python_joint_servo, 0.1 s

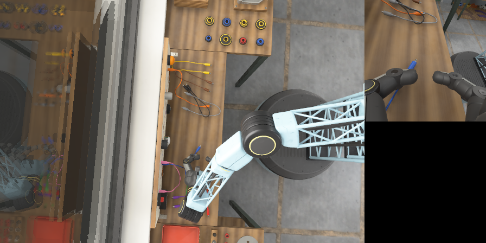R joints -4 99 48 60 95 -100 71, 687 155 49, -21 -75 -62, -98 16 13, 25, tips 0 -25 158, 30 124 157, 0 23 160, -30 125 157. Torso joints 806. Base. Camera 793 118 1467, 0 -9 -100, -100 -3 1
arm.servo_j([-0.073, 1.735, 0.837, 1.050, 1.658, -1.743, 1.243])
arm.gripper.move(0.025)
arm.move_thumb(0.000, -0.025, 0.158)
arm.move_index(0.030, 0.124, 0.157)
arm.move_middle(0.000, 0.023, 0.160)
arm.move_ring(-0.030, 0.125, 0.157)
torso.move(0.806)
base.move(0.000, 0.000, 0.000)

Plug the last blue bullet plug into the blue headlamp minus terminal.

arm.servo_j([-0.105, 1.767, 0.828, 0.940, 1.644, -1.732, 1.175])
arm.move_ring(-0.030, 0.124, 0.157)
